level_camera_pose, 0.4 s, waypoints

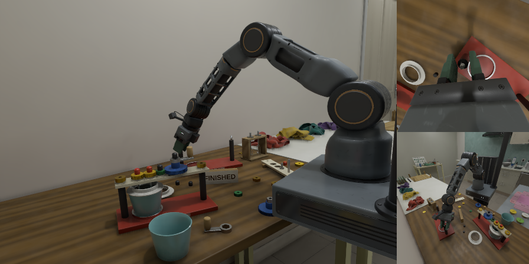R -91 259 1010, -45 86 24, 46 -1 89, 28. Base. Camera 365, -1 19 98, 100 6 0
R477565502455586524546499589028 B500500500

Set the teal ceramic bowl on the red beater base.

R477546496457587523546499589034
